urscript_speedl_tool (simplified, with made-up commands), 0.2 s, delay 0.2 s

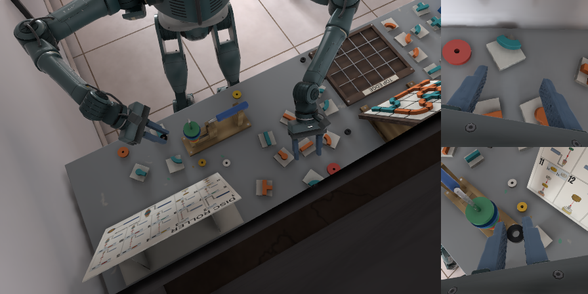R -192 788 318, 69 72 -12, -18 0 -98, 20. L 267 902 298, 14 71 -69, -98 -1 -20, 66. Base. Camera 981, -2 94 34, 100 2 0

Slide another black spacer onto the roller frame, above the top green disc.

right: speedl(in_tool([0.092, -0.085, 0.018, 0.24, -0.01, -0.27]), a=5)
right: rq_move(231)
left: speedl(in_tool([0.029, -0.143, 0.099, 0.00, 0.00, 0.00]), a=5)
left: rq_move(103)
set_base([0.000, 0.000, 0.00])
